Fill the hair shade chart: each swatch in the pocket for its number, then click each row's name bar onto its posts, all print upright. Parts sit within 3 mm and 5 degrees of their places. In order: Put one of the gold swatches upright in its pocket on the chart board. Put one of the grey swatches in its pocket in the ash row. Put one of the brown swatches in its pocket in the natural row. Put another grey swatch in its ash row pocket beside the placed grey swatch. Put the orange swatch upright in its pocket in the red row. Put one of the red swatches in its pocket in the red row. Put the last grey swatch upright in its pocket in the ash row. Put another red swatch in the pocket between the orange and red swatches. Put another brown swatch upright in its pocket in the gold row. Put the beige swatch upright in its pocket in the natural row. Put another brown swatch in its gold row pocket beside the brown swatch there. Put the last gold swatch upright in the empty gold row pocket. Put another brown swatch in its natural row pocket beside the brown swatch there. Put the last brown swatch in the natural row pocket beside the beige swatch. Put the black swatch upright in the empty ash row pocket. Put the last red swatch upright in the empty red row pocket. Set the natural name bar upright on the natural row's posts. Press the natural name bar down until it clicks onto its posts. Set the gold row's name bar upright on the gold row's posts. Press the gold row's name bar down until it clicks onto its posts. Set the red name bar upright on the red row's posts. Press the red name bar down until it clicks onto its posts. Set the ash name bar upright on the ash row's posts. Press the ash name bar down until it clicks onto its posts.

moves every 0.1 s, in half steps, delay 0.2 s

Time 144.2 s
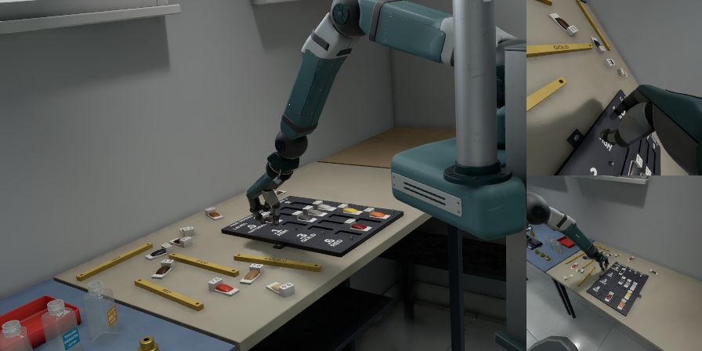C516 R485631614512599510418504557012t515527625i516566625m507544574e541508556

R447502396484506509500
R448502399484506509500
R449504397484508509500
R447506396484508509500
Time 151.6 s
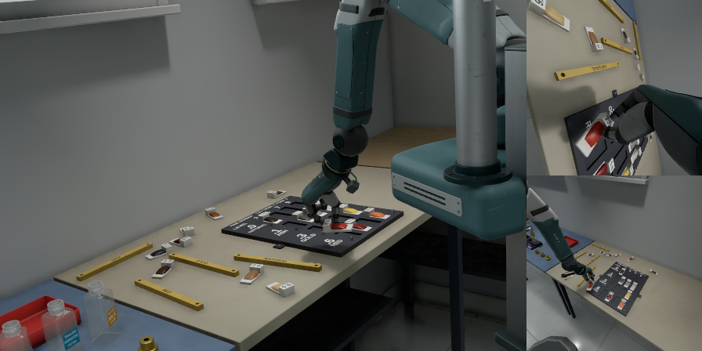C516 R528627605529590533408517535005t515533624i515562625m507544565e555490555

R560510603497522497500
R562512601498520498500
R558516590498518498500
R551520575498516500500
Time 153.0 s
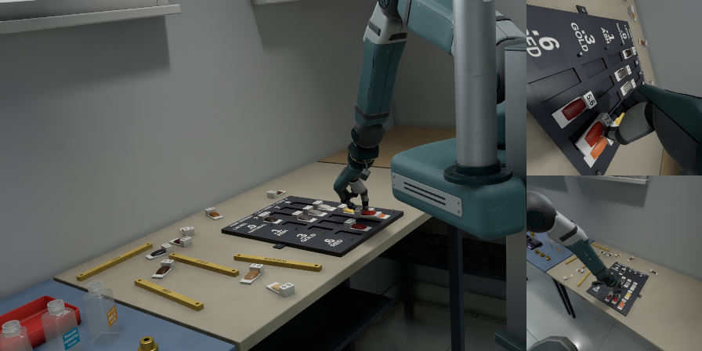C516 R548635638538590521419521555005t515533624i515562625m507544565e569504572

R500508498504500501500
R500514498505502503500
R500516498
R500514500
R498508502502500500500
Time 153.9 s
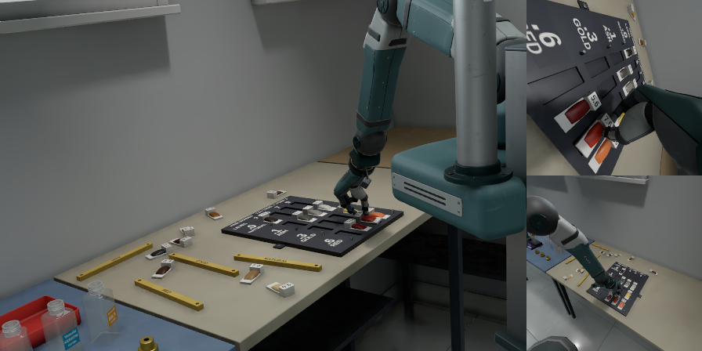C516 R547638637535590527419514557006t515532625i516561625m507544565e568507573

R496500491499508506500
R497502493497504503500t501506498i501495498
R501506496500500500500
R504508501505496497500t502507498i501494498
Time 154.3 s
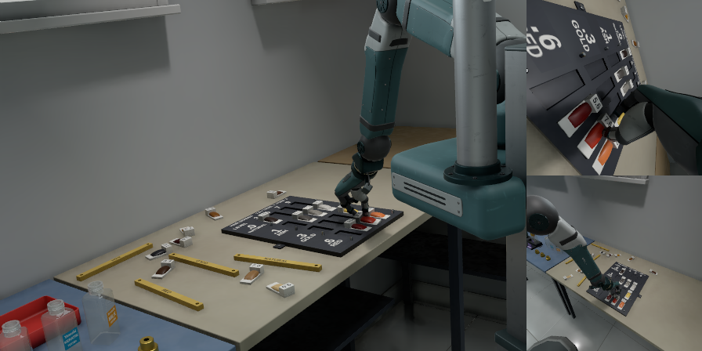C516 R547639636532590529421509560005t514532624i515562625m507544565e568507572

R505510503509492496500
Rt502506499
Rt502505499i501495499
Ri501494499
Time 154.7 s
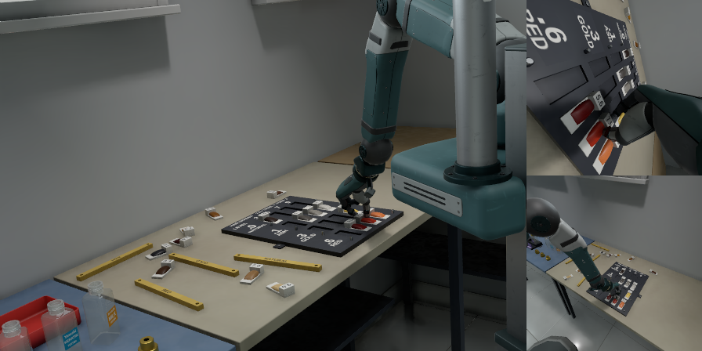C516 R548640637532588534419508557005t515533624i516562625m507544565e568508573

Rt501506499
Rt501505499i501495499
Rt500502499i500499499
Rt500499500i500501500
Rt500497500i500503500
Rt500496500i500503500
Ri500503500
hold
R500500502i500502500
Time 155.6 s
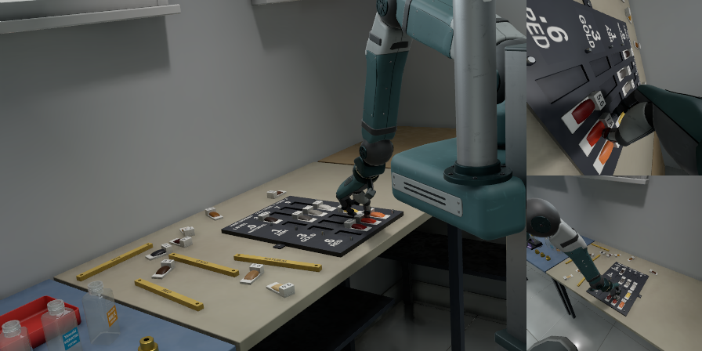C516 R548640637533588534419508557010t514529624i516565625m507544565e568508573

R500498502i500502500
R500488500
R500476500t501499500i500499500m500500502
R500468500i500499500m500499505
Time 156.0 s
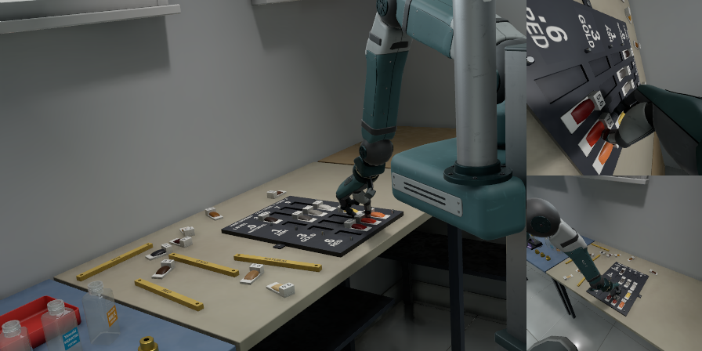C516 R548638637533588534419508557012t514528624i516567625m507544565e568507573

R500464500m500500506
R500478500m499500506
Ri499500500m499500505
R502500500m500500502
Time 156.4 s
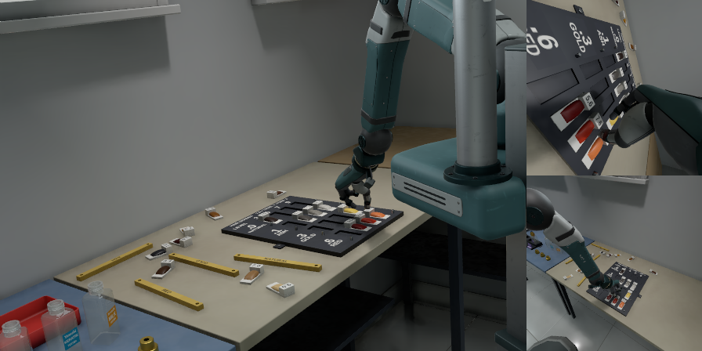C516 R547633637532588534419508557012t515527624i516566625m507544571e569502571

Rm500500502
hold
hold
B504500500
B515500500
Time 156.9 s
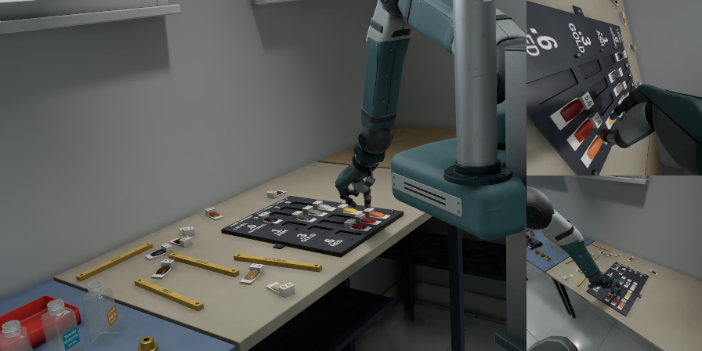C516 R548632637533588534419508557012t515527624i515566625m506543574e569502571

B525500500
B527500500
B517500500
R501496496
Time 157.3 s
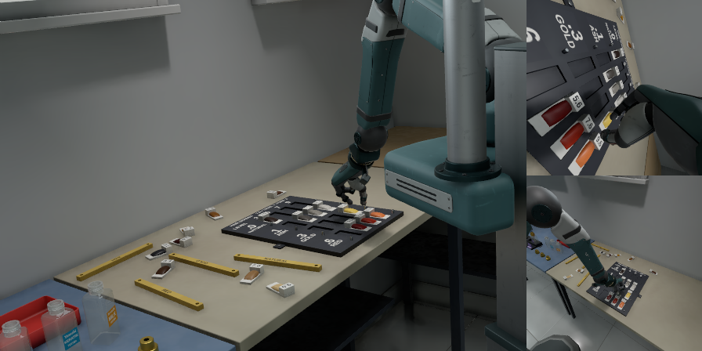C516 R544633645533588533419508557012t515527624i515566625m506543574e566502579

hold
hold
hold
hold
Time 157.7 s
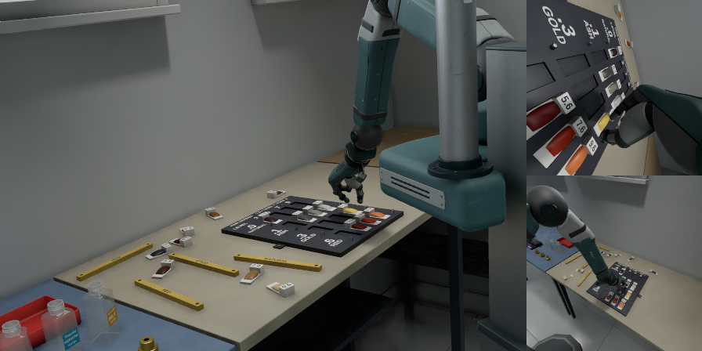C516 R544632646532588534419508557012t515527624i515566625m506543574e565502580

hold
hold
hold
R483496494499504506500t500497500i500503500
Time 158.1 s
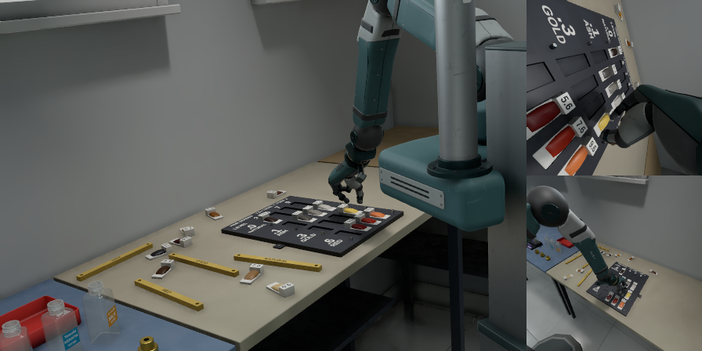C516 R544632646532588534419508557012t515527624i515566625m506543574e565502580

R464488486496506511500t500494500i500506500
R443488478494510517500
R425490469491514523500
R410494464488516526500
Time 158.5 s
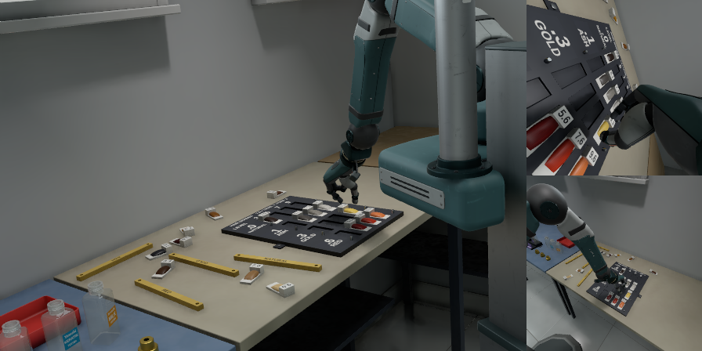C516 R537631643527592530421503561019t515523624i515571625m506543574e562501578

R400494462485518530500
R394496461485518530500
R394498459483518529500
R394500459483518529500
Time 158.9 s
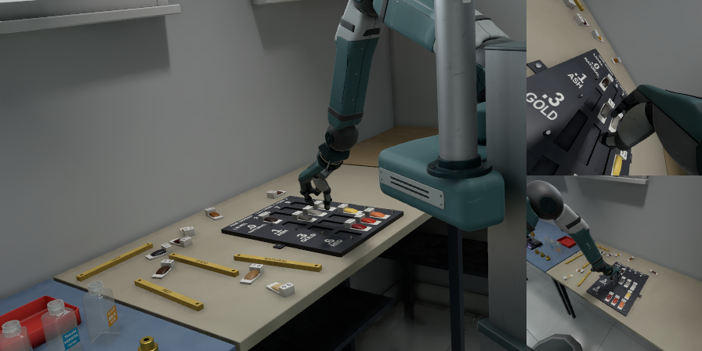C516 R512630634508598516431493572021t515522624i515572625m506543574e553501573

R394500459484518527500
R394500459482516527500
R397502457482516525500
R395502457480514524500
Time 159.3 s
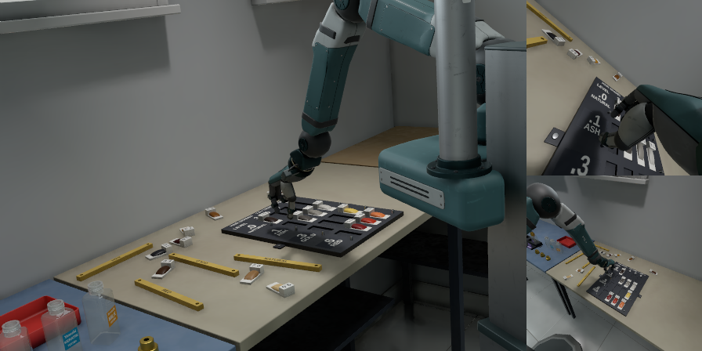C516 R489630625489599503443491582021t515522624i515572625m506543574e544504568

R395502457481514522500
R397504455481514522500
R398506453481512521500
R398506453482512519500
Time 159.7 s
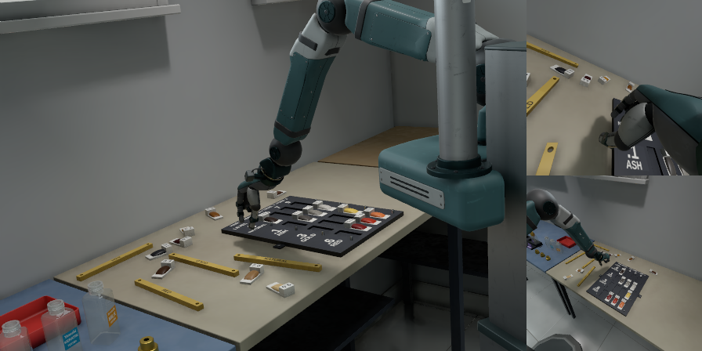C516 R468631616474596492453494588021t515522624i515572625m506543574e534509563

R400508452482512519500
R400508450480512518500
R405510449480510516500
R412512452483508515500
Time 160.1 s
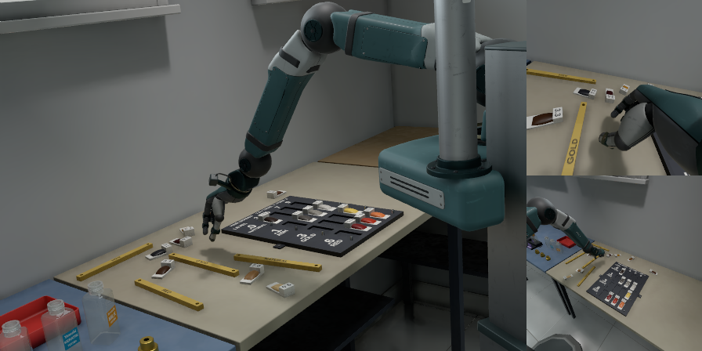C516 R445632605460590481461502592021t515522624i515572625m506543574e526518557

R425512459485508511500
R448512468490506508500
R466510478494504507500
R482508490497502503500
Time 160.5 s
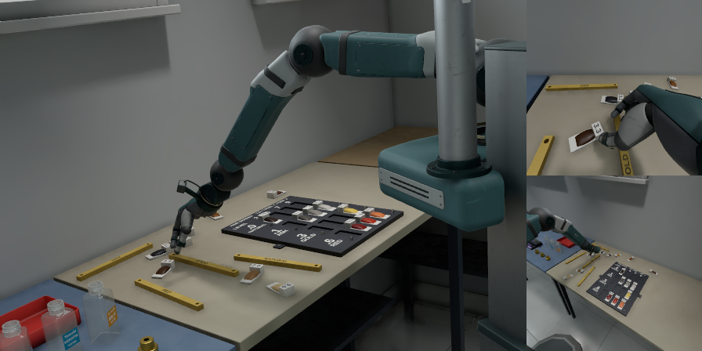C516 R429635596452584474466510594021t515522624i515572625m506543574e520527552

R493506494
hold
R500500500
hold
